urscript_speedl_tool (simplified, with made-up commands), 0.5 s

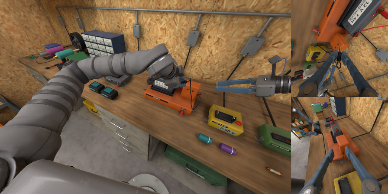R 372 300 380, -64 50 59, 68 -1 74, 40. L 184 294 403, 59 66 47, -3 -56 83, 13. Camera 530, 0 70 71, 100 0 0

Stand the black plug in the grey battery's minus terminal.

right: speedl(in_tool([0.000, 0.000, 0.000, 0.00, 0.00, 0.00]), a=5)
right: rq_move(173)
left: speedl(in_tool([0.034, 0.170, 0.068, 0.02, -0.30, -1.15]), a=5)
left: rq_move(255)
